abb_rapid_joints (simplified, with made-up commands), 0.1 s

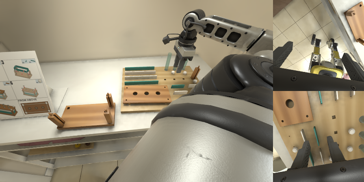R joints 102 115 -98 111 -93 95 -48, 231 -540 1005, 0 1 -100, 70 -72 -1, 38. L joints 145 40 -112 101 132 -98 56, 365 171 1254, 0 0 -100, 0 -100 0, 110. Torso joints 462. Base. Head -49 48. Camera 91 -59 1334, 44 -51 -74, -76 -65 0
T_ROB_R: MoveAbsJ [102.5,114.8,-98.1,110.5,-93.4,95.0,-48.3], v10, fine, tool0;
T_ROB_R: g_MoveTo 38.2;
T_ROB_L: MoveAbsJ [144.5,39.8,-111.7,101.0,132.3,-98.3,56.3], v10, fine, tool0;
T_ROB_L: g_MoveTo 110.0;
Set_torso [462.4];
Set_base [0.0,0.0,0.0];
Set_head [-49.2,48.1];

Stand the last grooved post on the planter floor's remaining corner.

T_ROB_R: MoveAbsJ [102.6,117.1,-97.1,100.3,-94.9,95.2,-60.9], v500, fine, tool0;
T_ROB_L: MoveAbsJ [144.4,39.8,-111.8,101.1,132.2,-98.1,56.4], v20, fine, tool0;
Set_torso [463.4];
